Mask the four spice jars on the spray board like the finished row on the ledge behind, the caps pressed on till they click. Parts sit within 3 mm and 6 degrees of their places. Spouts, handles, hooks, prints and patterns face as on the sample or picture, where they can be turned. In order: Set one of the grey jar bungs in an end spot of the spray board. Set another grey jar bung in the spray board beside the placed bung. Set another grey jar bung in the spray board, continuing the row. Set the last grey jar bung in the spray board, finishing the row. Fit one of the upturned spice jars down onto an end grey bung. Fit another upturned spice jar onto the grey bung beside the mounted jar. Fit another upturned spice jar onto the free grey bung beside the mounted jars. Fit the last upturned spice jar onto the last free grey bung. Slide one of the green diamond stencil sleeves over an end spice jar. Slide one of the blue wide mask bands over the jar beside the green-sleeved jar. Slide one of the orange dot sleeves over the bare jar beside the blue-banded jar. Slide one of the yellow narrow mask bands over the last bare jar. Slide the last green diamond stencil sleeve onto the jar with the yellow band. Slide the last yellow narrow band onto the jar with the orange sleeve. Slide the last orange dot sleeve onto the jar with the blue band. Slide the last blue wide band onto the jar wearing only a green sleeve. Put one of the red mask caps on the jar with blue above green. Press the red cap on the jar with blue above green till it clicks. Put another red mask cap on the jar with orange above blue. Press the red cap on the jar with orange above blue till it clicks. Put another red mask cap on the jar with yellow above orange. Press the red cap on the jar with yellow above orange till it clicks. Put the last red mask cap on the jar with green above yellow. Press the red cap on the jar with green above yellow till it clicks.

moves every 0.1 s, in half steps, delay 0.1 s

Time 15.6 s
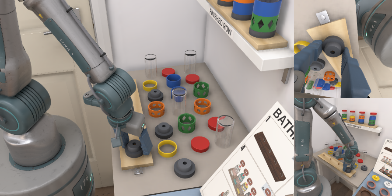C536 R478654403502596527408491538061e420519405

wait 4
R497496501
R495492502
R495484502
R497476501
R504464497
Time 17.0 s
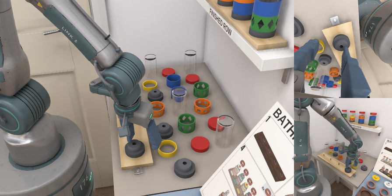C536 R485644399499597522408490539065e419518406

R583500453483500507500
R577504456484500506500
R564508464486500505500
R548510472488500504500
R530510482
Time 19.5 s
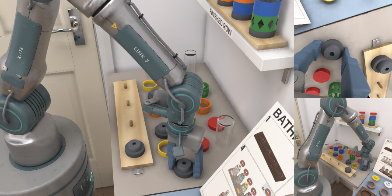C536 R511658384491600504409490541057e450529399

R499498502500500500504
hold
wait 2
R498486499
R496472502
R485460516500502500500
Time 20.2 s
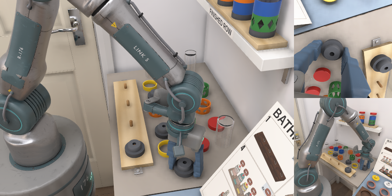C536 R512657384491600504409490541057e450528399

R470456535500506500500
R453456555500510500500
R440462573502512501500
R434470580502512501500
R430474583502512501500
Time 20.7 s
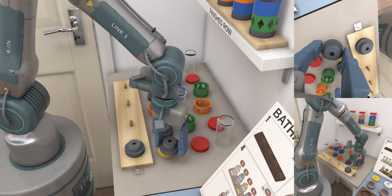C536 R501646397492600504413491548057e436522405

R430478583503514499500
R430482583503514499500
R431486582502514501500
R434490580502514501500
R443498569502512501500
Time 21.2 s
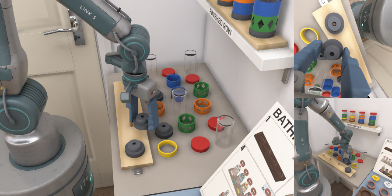C536 R483642419493600505419491558057e416518411

R455506553502508501500
R471512534504506502500
R484514519
R492510507
hold
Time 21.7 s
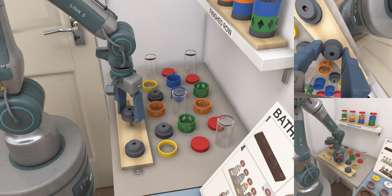C536 R474645430492599507423490563057e410517411

R498500499
hold
hold
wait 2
R498506499
R498516499
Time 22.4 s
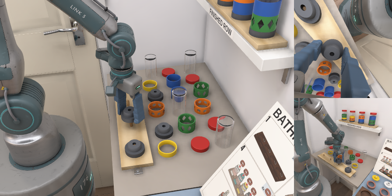C536 R474645430492599507423490563057e410517411

R498520499
R498516499
R498516499
R497518501
R499520502
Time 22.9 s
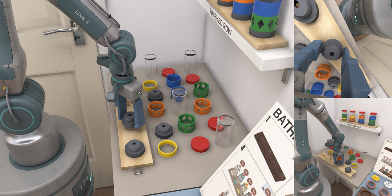C536 R474651430492599507423490563057e415518412

R498520499
R498514499
R498506499
R498502499
hold
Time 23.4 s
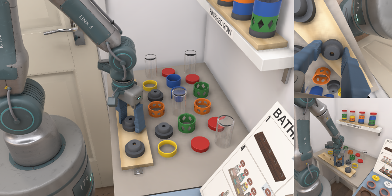C536 R474655430493600507423490563057e419518413

hold
R498500499500500500510
R497500501500500500508
hold
hold
hold
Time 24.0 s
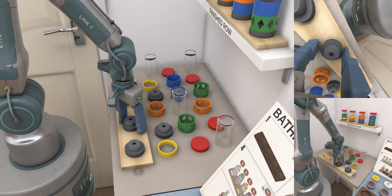C536 R474655430493600506423490563065e419518413

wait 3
R496496500
R495492502
R496484500
R500474500
R503460499
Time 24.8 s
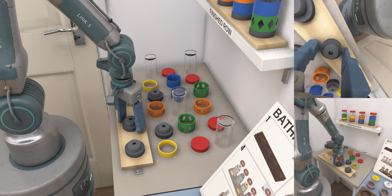C536 R474653430493600506423490563065e417518413

R510454498
R534460492
R562474487
R581490482
R585500481
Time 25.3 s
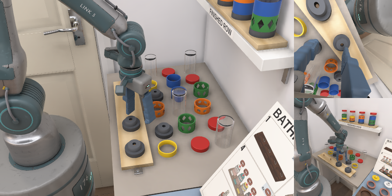C536 R483644428493600507423490563065e416518412

R574506482
R556510488
R533512491
R517512496
R505506498
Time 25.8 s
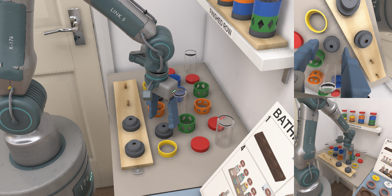C536 R499647424492599507423490562065e432521413

R500502500
R498500499
hold
hold
hold
R498508499
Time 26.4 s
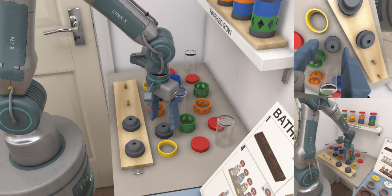C536 R500648424493600506423490563065e433521413

R498520499
R498532499
R501536498
R501534498
R498524499
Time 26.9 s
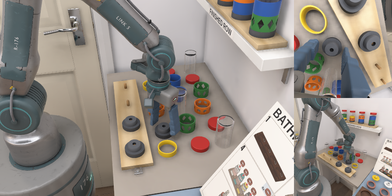C536 R500654424493600506423490563065e438523414

R498512499
R498504499500500500486
hold
R501498498
hold
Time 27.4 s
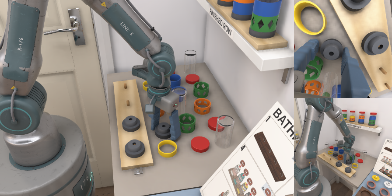C536 R500658424492599506423490563065e441524414

hold
hold
R498498499500500500494
hold
hold
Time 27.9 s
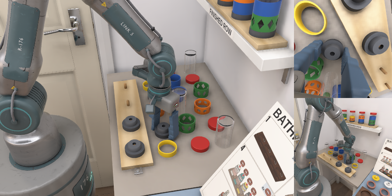C536 R500658424492599506423490563055e442524414

R498486499
R495472502
R482458512501490498500
R469452524501480498500
R454456535500470500500
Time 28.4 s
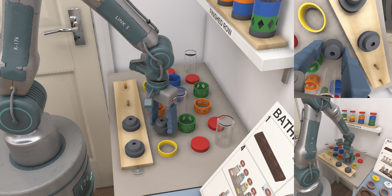C536 R498652426493600506420491559055e437522414

R449464544499464502500
R446472547499462502500
R444476546502464501500
R445480545502464501500
R445484544501462501500
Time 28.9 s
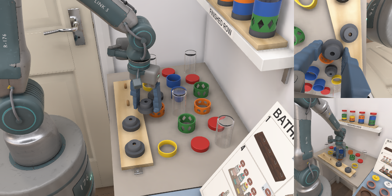C536 R485644437492600503405491530055e422519415

R446486545501462501500
R448490544501464502500
R453496541501466502500
R460506534503470501500
R471512523503480501500
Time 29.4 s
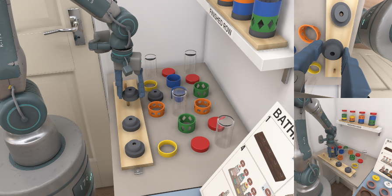C536 R471642449491600499400491497055e414518415

R486514513501490502500
R493510505
R496504502
R497500499
hold
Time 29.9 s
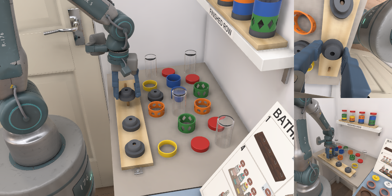C536 R469645452490599499401490490055e415518416

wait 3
R497506499
R499514498
R500518500
R498516501
R497516499501500497500
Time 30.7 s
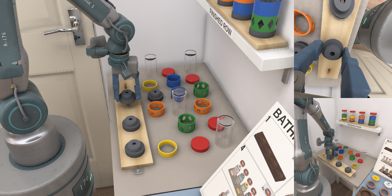C536 R469648452490599499401490490055e417518417

R497518499
R499520498
R497520499
R497514499
R497506499
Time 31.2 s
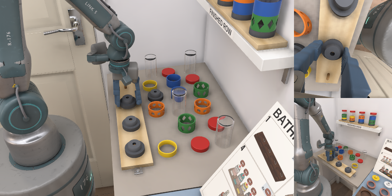C536 R469654452491600499401491490055e421519420

hold
hold
R499500498500500500510
R497500499500500500509
hold
R497498499
